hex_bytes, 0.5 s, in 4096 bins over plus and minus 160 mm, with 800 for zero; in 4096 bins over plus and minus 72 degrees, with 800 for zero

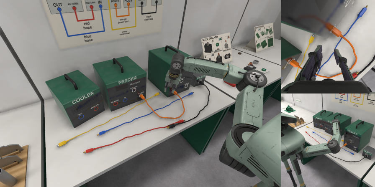R 198 580 751, 0 97 26, 90 11 -41, 36. Base. Camera 1552, 0 63 77, 100 0 0

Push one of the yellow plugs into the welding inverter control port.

8C8406A9E7CC83D9F4B2E800800800
